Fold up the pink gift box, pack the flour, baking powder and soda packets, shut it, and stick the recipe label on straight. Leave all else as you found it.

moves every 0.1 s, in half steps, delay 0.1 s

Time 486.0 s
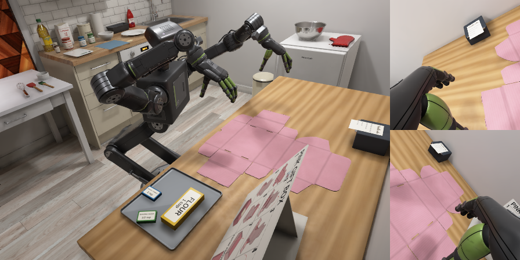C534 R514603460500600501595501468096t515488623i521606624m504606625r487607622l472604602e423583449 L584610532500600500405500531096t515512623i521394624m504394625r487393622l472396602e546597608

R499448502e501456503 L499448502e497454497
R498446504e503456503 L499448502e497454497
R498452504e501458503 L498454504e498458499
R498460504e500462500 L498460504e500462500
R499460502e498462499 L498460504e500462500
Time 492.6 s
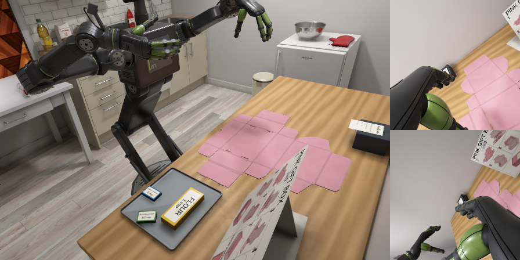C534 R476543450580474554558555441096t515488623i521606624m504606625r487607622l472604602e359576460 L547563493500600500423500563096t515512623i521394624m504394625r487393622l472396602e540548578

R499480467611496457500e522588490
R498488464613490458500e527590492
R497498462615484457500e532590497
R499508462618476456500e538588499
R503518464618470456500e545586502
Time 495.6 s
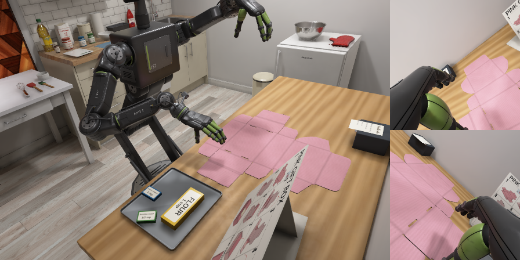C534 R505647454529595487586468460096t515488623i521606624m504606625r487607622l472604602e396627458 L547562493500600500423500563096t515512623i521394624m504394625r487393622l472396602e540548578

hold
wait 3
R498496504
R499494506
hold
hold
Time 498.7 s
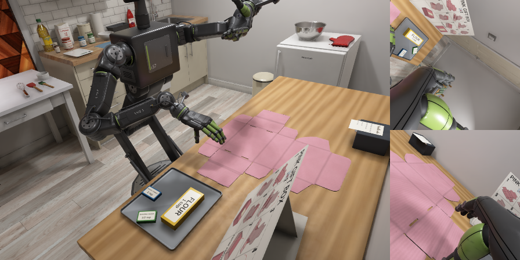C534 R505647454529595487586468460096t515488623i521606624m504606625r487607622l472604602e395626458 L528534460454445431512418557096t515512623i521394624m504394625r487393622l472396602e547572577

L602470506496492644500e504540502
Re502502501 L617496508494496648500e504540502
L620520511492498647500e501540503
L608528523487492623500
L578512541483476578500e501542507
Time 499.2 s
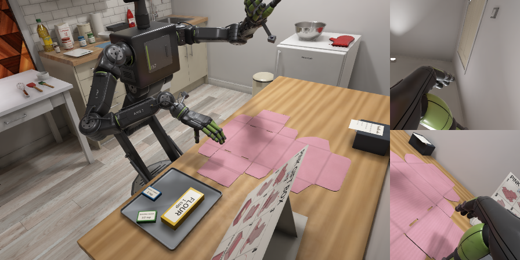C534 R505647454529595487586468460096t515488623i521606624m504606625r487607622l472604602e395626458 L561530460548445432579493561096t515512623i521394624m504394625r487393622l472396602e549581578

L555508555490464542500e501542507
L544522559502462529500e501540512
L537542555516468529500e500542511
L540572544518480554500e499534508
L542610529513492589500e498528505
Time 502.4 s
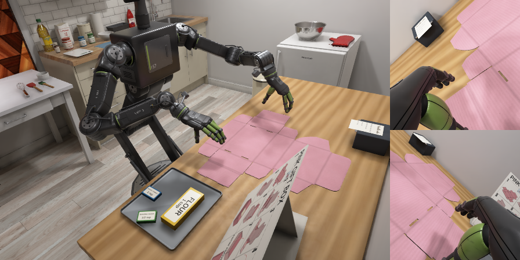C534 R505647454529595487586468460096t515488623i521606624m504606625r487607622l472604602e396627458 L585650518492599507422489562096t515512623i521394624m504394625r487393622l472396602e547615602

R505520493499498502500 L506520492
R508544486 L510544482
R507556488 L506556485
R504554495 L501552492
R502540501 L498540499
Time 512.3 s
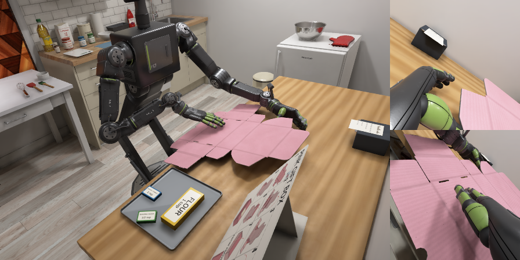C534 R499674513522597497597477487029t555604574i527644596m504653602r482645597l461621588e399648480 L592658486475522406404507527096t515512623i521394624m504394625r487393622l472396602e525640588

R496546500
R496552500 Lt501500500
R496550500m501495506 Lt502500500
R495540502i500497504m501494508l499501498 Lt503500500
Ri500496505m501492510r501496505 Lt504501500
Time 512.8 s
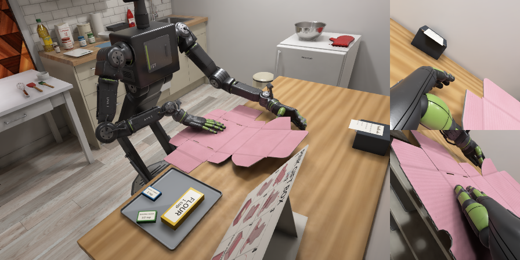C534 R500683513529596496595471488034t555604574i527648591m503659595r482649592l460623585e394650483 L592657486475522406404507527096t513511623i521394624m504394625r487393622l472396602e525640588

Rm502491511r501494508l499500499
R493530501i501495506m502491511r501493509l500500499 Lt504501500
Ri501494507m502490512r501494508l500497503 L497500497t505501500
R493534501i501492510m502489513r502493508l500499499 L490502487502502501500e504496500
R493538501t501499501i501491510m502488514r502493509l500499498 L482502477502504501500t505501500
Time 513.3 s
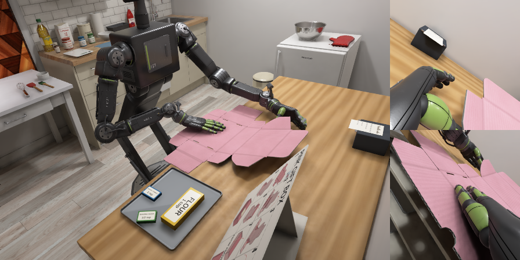C534 R500683513531595495594469488034t555604574i527647591m503658595r482649593l460623585e393650484 L592657486475522406404508527096t514512623i521394624m504394625r487393622l472396602e525640587

Ri501491511m502490512r502493509 L477502472500506500500
Ri501492510m503489513r502490511l500498499 L476502470499506502500t505502499
Rm503488514r502489511l499502496 L478502471499506502500t505503499
Ri501490511m503487514r502489512l499500500 L475492478499508502500
Ri501489512m503487515r502489512l499502499 L467462494498514505500t505503499
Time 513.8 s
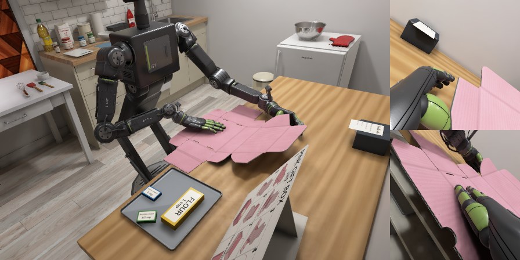C534 R500683513533594495594467487033t555604574i527647592m504658596r482648593l460623583e393650485 L586658480470522407406507532096t516511623i521394624m504394625r487393622l472396602e525639583

Ri500488513m503486516r502490511l501499504 L457438509496518509500t505503499
Rm502485516r502488512l501499503 L447434521498524510500
Ri500488513m502483517r502488513 L442444527501526507500t503501499
Ri500487513m502483517r502488512 L438454532504528506500
Rm502483517r502488512 L434466536507530503500t501500500e521490557
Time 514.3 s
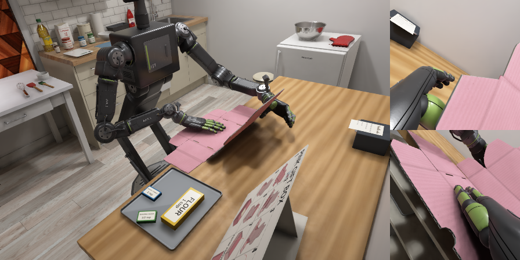C534 R500683513533594495593466488033t556603575i527646594m504656598r482647595l460623585e392650484 L574645483453518414413503549096t518512623i521394624m504394625r487393622l472396602e529639595

Rt500501499i500487513r502487513 L431482537511532496500t499500500e521486553
Rm502483517 L431500537515532487500t501501499e515488546
Ri500487513m503482517 L435518533517530481500t498502499
L445530526519528476500t500503499
Rt501499500i500487513r502487513 L456536516520522469500t494502499
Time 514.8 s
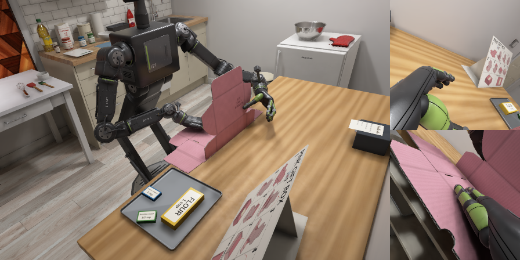C534 R501683513534594495593466488031t556604574i527644596m504655600r482646596l460623585e393650484 L555642493433531433429501571096t520508623i521394624m504394625r487393622l472396602e533637608

Ri500487513m503481517 L468538508520516465500t498501499
Rt499500500i500487513 L476536500519512462500t494500499
L481530498519506462500t499501500
Ri500487512m503481517 L480522500520500465500t497499501
L481522503517498466500t494496502
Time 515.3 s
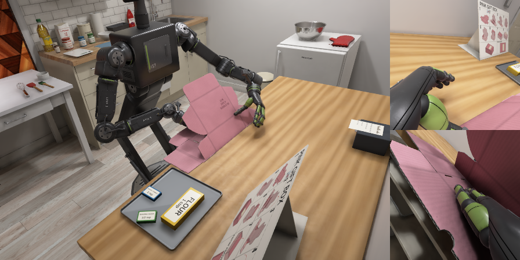C534 R501682513534594495593466488030t556604574i527644597m504654601r482645598l460623585e393650484 L546652496439562451442507581096t521513621i521394624m504394625r487393622l472396602e536633611

L482520501514498469500t493493502
Rm503481517 L485522500511498474500t496493502
Rr502488511 L488520497506498485500t493493502
Ri500487512m503480517 L497518492498498499500t495493502
L511510485486500516500t492493502
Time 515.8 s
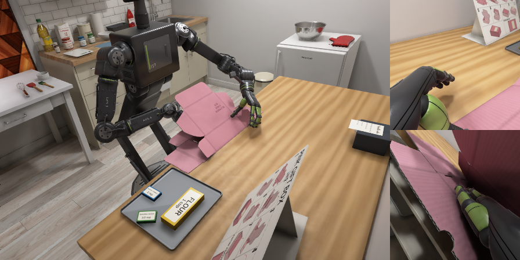C534 R501682513534594495593466487030t555604574i527643597m504654601r482645598l460623585e393650484 L544655498456581460443510581096t523514620i521394624m504394625r487393622l472396602e538630611

L529502478477500527500t495493503
L546496474471498531500t492491503
Ri500488511r502489510 L561498475470498528500t495489504
Rm503480517 L573508473472496525500t490488504
L578524482475492517500t488489504
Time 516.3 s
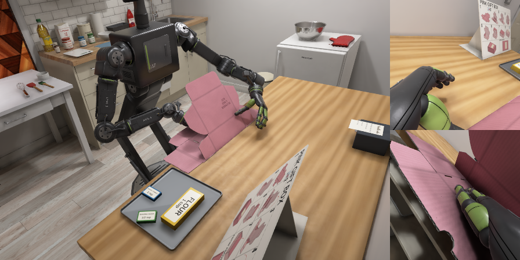C534 R501682513534594495593466487029t555604574i527643597m504654601r482644598l460623585e393650484 L550652493438560449442508581096t530519618i521394624m504394625r487393622l472396602e537632606

Rm503480518 L574538506480484506500t486493504
Ri499488511 L564530528482476496500t494500502
L557522549489470491500t495503501
Ri499489511 L552518560492466488500t495503500
L551518562494464489500t498502500e482518566
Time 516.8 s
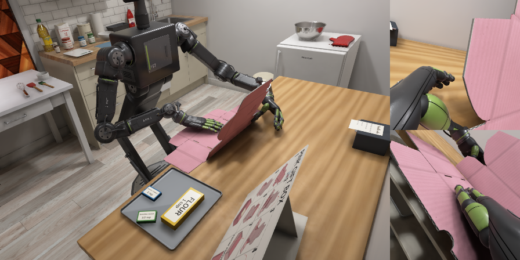C534 R501682512534594495593466488029t555604574i527643597m504654601r482644598l460623585e393650484 L568658496445547431429517569096t518510623i521394624m504394625r487393622l472396602e532638604

L543516552495470491500t500501500
Rr502489511 L524508526498484495500
hold
Rm503479518
Rm503479519r502490511
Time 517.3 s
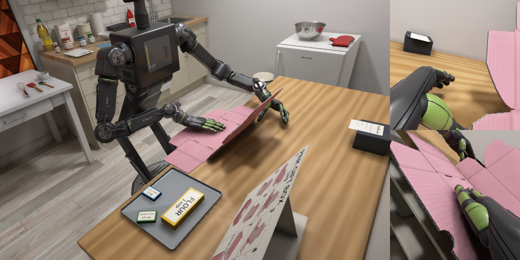C534 R501682513534594495593466488030t555604574i527643597m504654601r482645598l460623585e393650484 L578661506464548420418525552096t515512623i521394624m504394625r487393622l472396602e529641615

hold
Rm503478519r502490510
Rm503479518r503487512 L502502496
Rr503486512 L502504496
Rm503479518r502489510
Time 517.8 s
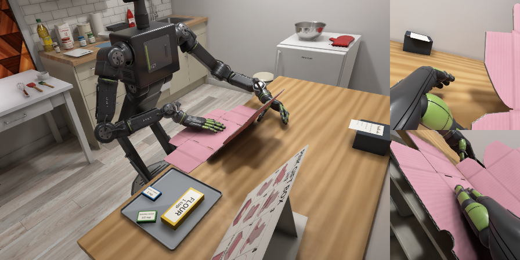C534 R501682513534594495593466488030t555604574i527643597m504654601r482645598l460623585e393650484 L578661505464548420418524552096t515512623i521394624m504394625r487393622l472396602e529641614

Rm503478518r502490509
Ri500489510r502491509
Lt500498501i500501501m500501500r500501500l500501500
R486544502 L495498507t500491501i500512501m500512500r500512500l500509505
R486540502 L484492517500504500500t500490501i500512501
R486538502m504478519r502491509 L473486521501510503500t500488501i500506501m500512500r500511500
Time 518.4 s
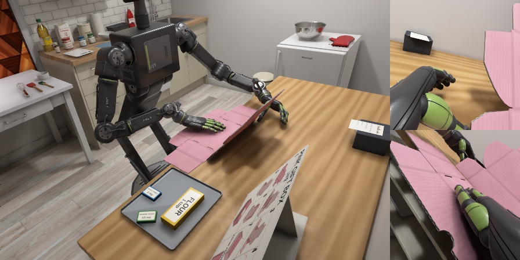C534 R501682513534594495593466488029t555604574i527643597m504654601r482644598l460623585e393650484 L577662506463548420418524552092t515508624i521402625m504400625r488400622l472400605e528641615

L466482518501516503500i500504500m500505500l501504502
L460484511501522503500t500500501m499500500
Ri499490510 L457484507503524503500t500492501i500509500m500501500r500501500
Rr502492508 L455486502503524503500t501479499i500515500m500506499
L455490498502526505500t502469498i500519499m500510499
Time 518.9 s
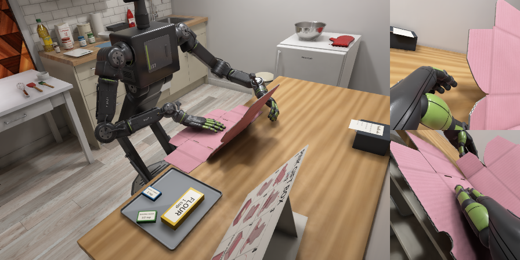C534 R501682513533594495593467487029t555604574i527643597m505654602r483644598l460623585e393650484 L566657511449549429428522566071t514495626i521411626m504407625r488407622l473406607e529639621

L459492489504528511500t503474496m500510499
Ri499490509 L463492479505528513500t501521498i500487500m500496501
L474492480504520511500t501535499m500492501
Ri499491509r502492507 L488496488502510505500t501540498
Ri499490510 L497500497t502526496
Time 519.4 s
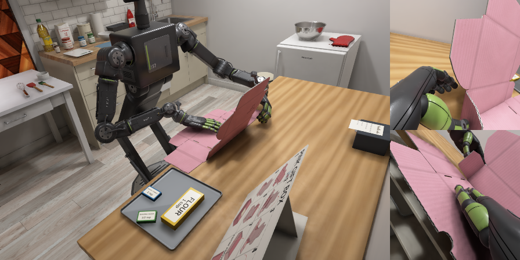C534 R501682513533594495593467487029t555604574i527643597m505654602r483644598l460623585e393650484 L557655508431545443443514581070t514495625i521411626m504410626r488407622l473406607e532638615

Rm503478519r502493507 Lt502515496
Ri499491509 Lt501507498m500501500r500501500
L490496493500504504500t500483503i500511500m500512500r500512500l500511502
L476490485502512510500t500478504
Rm503477519 L472490483503510512500t500480503i500511500m500512500r500512500l500513501
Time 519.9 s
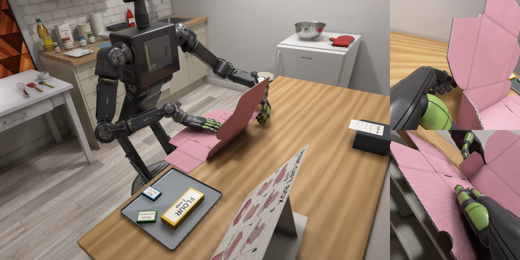C534 R501682513533594495593467487030t555604574i527643597m504654601r483645598l460623585e393650484 L555655507428544446445513583077t514506623i521414626m504414626r488414622l473412609e532638614

L478494486502502514500t501488501i500512500m500512500r500512500l500511500
Rr501493508 L481496487501498513500t501490500i500499500m500512500r500512500l500511500
L484498486500496511500t501490500m500513500r500512500l500511500
L487500485500494511500t501490500m500513500r500513500l500511500
Rr501493507 L489502484500494511500t501489500m500500499r500511500l500511500
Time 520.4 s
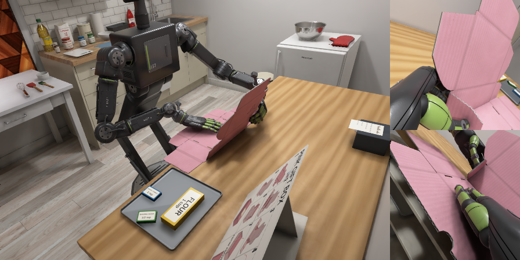C534 R501682513533594495593467487029t555604574i527643597m504654601r482645598l460623585e393650484 L549653504423536447445505583047t514487625i521419626m504432626r488432622l472430609e531638612

L489502484498494510500t501499500i500501500m500502499r500499500l500499500
Rm503477519 L490502487499494508500t501488498i500508499m500503498r500494500l500495500
L491502490499494506500t501496499i500506500
Rm503476520 L491504492498492504500t501494499i500506499m501507499r500500499l500500499
L488506493498492504500t500496499i500504500m501508499r500504500l500504500
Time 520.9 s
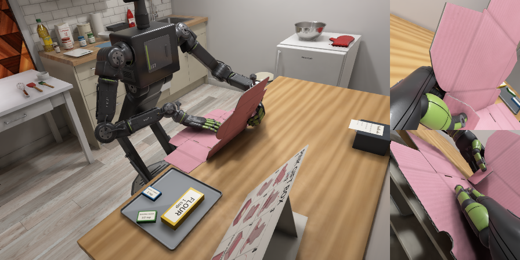C534 R501682513533594495593467487029t555604574i527643597m504654601r482645598l460623585e393650484 L547654500424529442440502580033t515478624i521424625m504436625r488433622l472431610e529640611

Ri499492509 L487506494498492504500t500494499i500505499e493504510
Rr502494506 L490506493498492504500t500493499i500505500m500506499r500503500l500503500
L493506495499492502500t501492499i500504499m500505499r500503500l500502500
Ri499493508 L493506495498492504500t501492499i500504500m500505499l500503500
Ri499492508 L495504496498492504500t501492499i500505500m500506499r500503500l500503500
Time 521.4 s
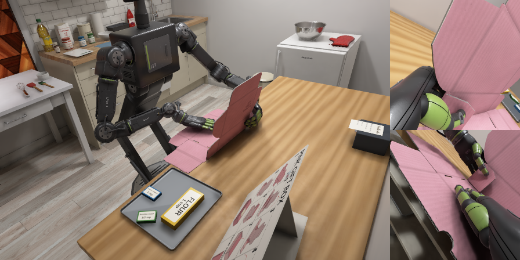C534 R501682513533594495593467488030t555604574i527644597m504654601r482645598l460623585e393650484 L545655499428526436434501575020t515471623i521430624m504442625r488438622l472436609e527642613

L495502496499494502500t501493499i500505500m500507499r500503500l500503500
L494502499499496502500t501493498i500506499m500508498r500504500l500503500
Ri500493507 L495502502499496502500t501492498i500506499m500509498r500504500l500504500
Ri500492508 L498502499499496502500t500492498i500505499r500504500l500504500
Rm503475520 Lt500491498i500504499m501509497
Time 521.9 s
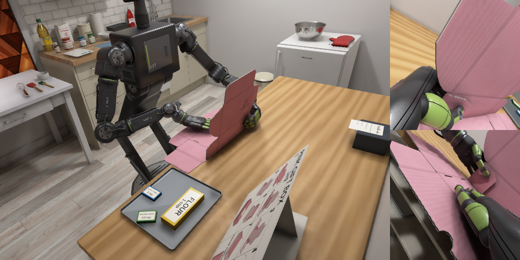C534 R501682513533594495593467488030t555604574i527644597m504654601r482645597l460623585e393650484 L544655498431524432430501571007t516465622i521439624m504446625r488443622l472441609e525643615

Lt501488497i500504499m501510496r500503500l501503500
Lt501487496i500504499m501512495
Lt501486495i500505499m501514494r500502500l500503500
Lt501484494i500506498m501515493r500502500
Rm503475521 Lt501483494m501512495r500502500l500502500
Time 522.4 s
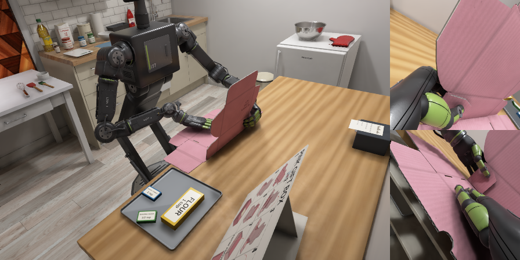C534 R501682513533594495593467488029t555604574i527643597m504654601r482645598l460623585e393650484 L545655498431524431429501571004t516464623i521443623m505447626r488447622l472445609e525644615

Lt499487496i500503500m498511496
Lt499490497i499501500m497510496
L504500495t500496499i500501500m500504498
L515502496t501501500i500500499m504500499r500499500l500499500
Ri499492507r501495506 L529502499t501503499i501498499m504498499r500496500l500496500
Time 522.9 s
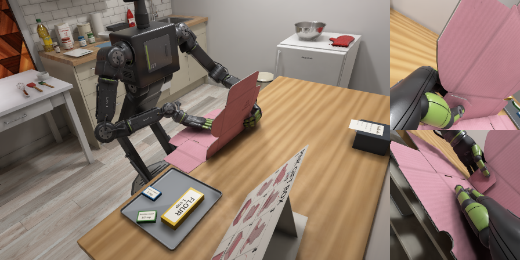C534 R501682513533594495593467487030t555604574i527643597m504654601r482645598l460623585e393650484 L545655498431524432430500571005t516465623i521443624m505447627r488448622l473447609e525644614

L541500507t500504500i500496500m503496500r500494500l500494500
Rm503474521 L549498524t499515500i500483501m502482499r500481500l499480500
Ri499491509r501495505 L552498540t498530500i500467502m501470500r500470500l500476501
Rr501494506 L552500556t498540499i500459501m499463499r500464500l500468498
R488536503i499490509m503473521 L549500567t499534498i499468499m498469500r501469501l500468493
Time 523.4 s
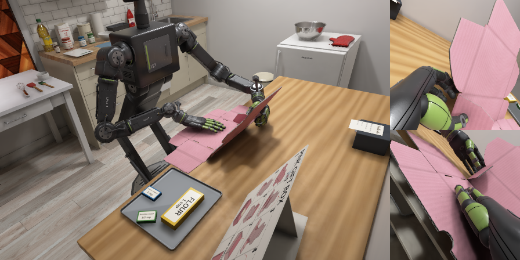C534 R501682513533594495594467488030t555604574i527643596m504654601r482645597l460623585e393650484 L557655504431524432430500571051t516487624i522418625m509424626r487424623l472424610e527642613

R487498501502498525500 L535494585t500518499i499485498m497483500r500480499
R486448498502496525500i499490509e541480457 L515484600i499496499m497487499r500488499l500488494
R488412484499484522500i499493507r500498502 L484486606497500501500i500499500r500492499
R488392467494468519500i500503498m501482511r499504496 L457492603493500501500e460496600
R488386453491458516500i501507494m499511493r499505495 L435500594490502502500m499498500
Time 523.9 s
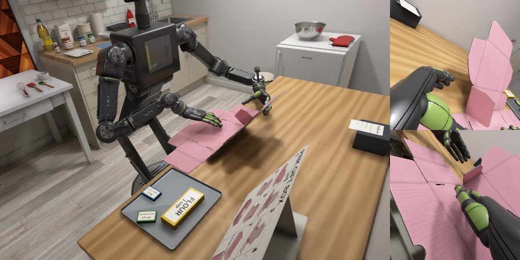C534 R499669510523597496597476496012t555604574i526633606m507629621r483640603l460623585e398646477 L561654529431523431429501571096t515512623i521394624m505395625r488394622l472399604e525640631

R488392449490454513500i501507493m497522484 L425506587490502502500
R489426465492468508500i501505495m497523482r500502498 L420510583488502503500
R495468487498486504500i500503497m498513488 L423510580488502503500
Rm499506494 L447506555492500503500
R498498499500500500500i500502499m500503497 L477502523
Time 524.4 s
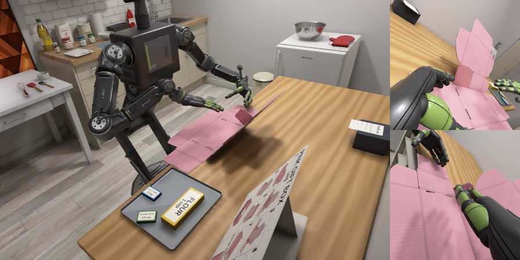C534 R497651502517598496596484523027t555604574i527642598m504651604r482645597l460623585e403628458 L542655552431515429429506570096t515512623i521394624m504394626r488393622l473399604e507640653

L495500502
hold
Ri500500499
Ri500501498
R497500501i500501499
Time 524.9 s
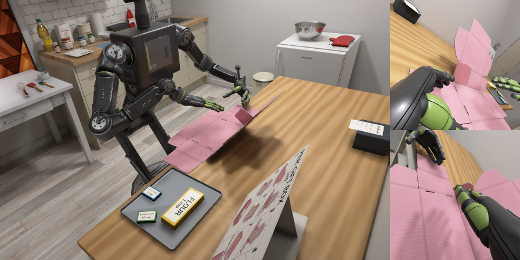C534 R497651501517598496596484523029t555604574i527644597m504653602r482645597l460623585e403628458 L541655553431514429429506570096t515512623i521394624m504394626r488393622l473399604e504640655

Ri500500501 L495498502
R498500499
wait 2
Ri500501499
Rt508495503i500498502m500499501
Rt522473517i498487513m500490509r501496504l500500501
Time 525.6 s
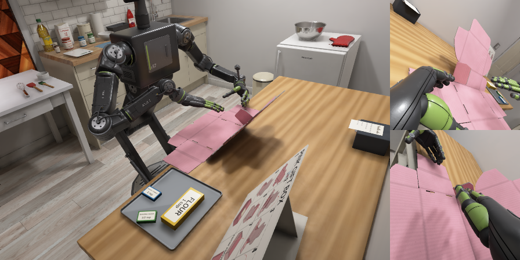C534 R497651501517598496596484523029t555604574i527644597m504653602r482645597l460623585e403628458 L540655553431514429429506570096t515512623i521394624m504394626r488393622l473399604e503640656

Rt518443535i496475521m500479516r502488511l502498503
Rt489418546i495467523m500468518r504475519l506491510
Rt444409534m500468514r504475517l510485515
Rt443435516i498485507m500477508r503475512l509487512
Rm500485503r501484506l505493506
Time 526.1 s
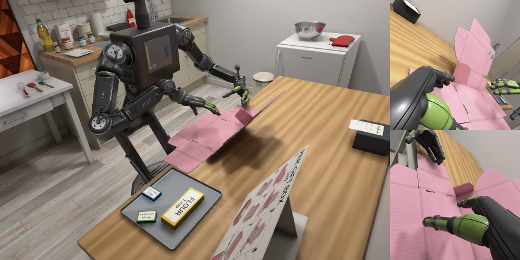C534 R497651501517598496596484523078t557524622i522612622m504621622r486623615l466615594e403628458 L540655553431514429429506570096t515512623i521394624m504394626r488393622l473399604e503640656

Rt486487497
Rt495495498r500497501l501497502
hold
hold
hold
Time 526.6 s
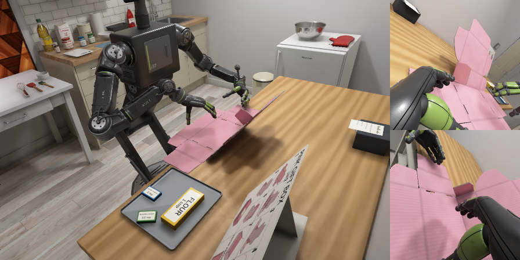C534 R497651501517598496596484523096t516488623i521606624m505606625r487607621l472604602e403628458 L540655553431514429429506570096t515512623i521394624m504394626r488393622l473399604e503640656

Rt499500500
Rl500502499
Rt500502501i500498501m499498500r500498500l500499501
R502500496499494502500t500518502i500483502m499487501r500487500l500490505 L482500516497500501500
R508500491497486503500m500487500l500491504 L458502541493500501500e457494529
R512500488495482502500m500488500r500488500l500491504 L442506558490500502500e438492536
R513500486495480502500t500510500i500491500m500489500r500488500l500489502 L438506562488500501500e429492532
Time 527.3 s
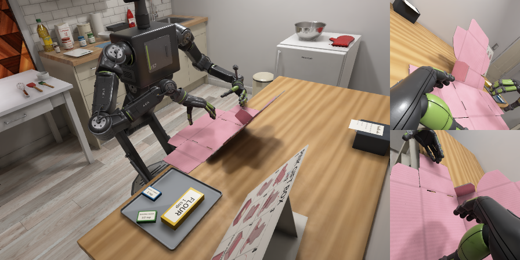C534 R498651500516599495595486528078t515501625i521592626m504596626r487597621l472596607e404626457 L537656557431512429429507570096t515512623i521394624m504394626r488393622l473399604e499639659

R513502486496480505500t500511500i500490500m500488500r500487500l500488501 L439506560488500501500e426492529
R513502486496480505500t500505500i500490500m500488500r500488500l500493500 L439506559489500504500e430490526
R513502486497480503500t500503500i500497500m500495500r500495500l500496500 L444518554489500504500e434496515
R513502486495480502500t500502500i500497500m500496500r500496500 L449532547488500501500e443504501
R515502487494478504500 L462554531488500501500e464518482
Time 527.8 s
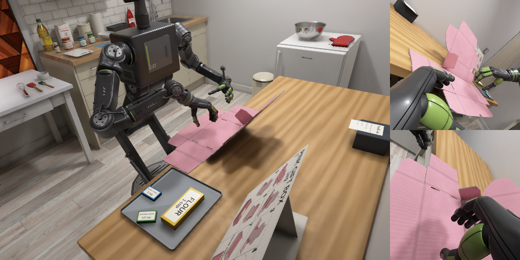C534 R501652497514599494588490546052t515513625i521579626m504580625r487580621l472582609e408622455 L521658574432504427428512568096t515512623i521394624m504394626r488393622l473399604e480637666

R515502487496478505500t500499500m500499500 L481572509490500502500
R515502485496480505500t500507499i500495499m500497499 L488578488492500503500
R515504485496480505500t500502500i500500499m500499500 L484576476495502502500
R515506485496480505500 L471556461496502500500
R516512483497482503500 L456528446
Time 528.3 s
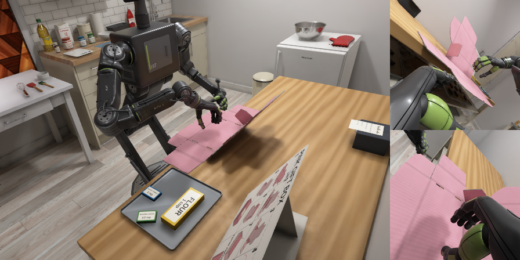C534 R505653493511599492578496563044t515518624i521575625m504577625r487578621l472580609e414619454 L514676575432496427427517567096t515512623i521394624m504394626r488393622l473399604e475646656

R517520481497488501500t500499500 L447508437e472512483
R517532481497494501500 L443498436e471508487
R515540487 L442496437e466508483
R511544490 L445496436e466508478
R506538496 L447498437e469508476
